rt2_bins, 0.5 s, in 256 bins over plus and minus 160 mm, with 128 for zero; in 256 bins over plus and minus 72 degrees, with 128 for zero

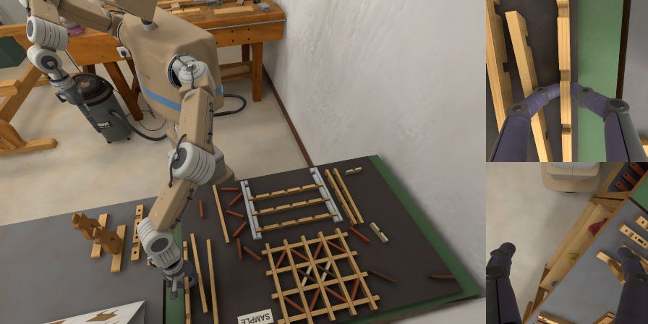R 346 -24 338, 0 0 -100, 0 100 0, 126, tips 0 -74 146, 0 74 147. L 410 612 43, 11 19 -98, 87 -49 0, 5, tips 0 9 145, 0 -12 146. Base. Camera 325 855 881, -38 -48 -79, -75 67 -4

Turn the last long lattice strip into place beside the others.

0 128 128 128 128 128 128 0 128 128 128 128 128 128 128 128 162 128 128 128 255 128 128 128 128 128 128 128 128 128
